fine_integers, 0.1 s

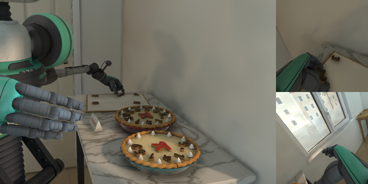R 420 -285 327, 35 85 -39, 93 -35 7, 96, tips 15 -12 123, 21 106 124, 4 106 125, -13 107 122, -28 104 102. L 53 808 22, 60 -4 -80, -6 -100 1, 30, tips 15 -16 124, 15 -78 125, 7 -44 74, -10 -40 66, -22 -39 59. Base. Camera 704 -653 473, -34 90 -27, 93 36 3
41965,-28454,32674,-17998,-13048,-12576,9600,1495,-1202,12307,2111,10564,12424,395,10632,12533,-1255,10667,12163,-2813,10436,10223,5284,80820,2221,29553,-883,9790,2985,1533,-1574,12446,1530,-7764,12530,657,-4354,7394,-970,-4033,6572,-2168,-3922,5912,0,0,0

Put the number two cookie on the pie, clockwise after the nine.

41981,-28429,32676,-18000,-13049,-12573,9600,1492,-1200,12307,2112,10562,12425,393,10631,12533,-1256,10666,12164,-2814,10435,10224,5282,80832,2186,29550,-883,9786,2286,1533,-2074,12446,1530,-7266,12530,658,-4358,7373,-974,-4028,6555,-2151,-3918,5909,4,-11,1
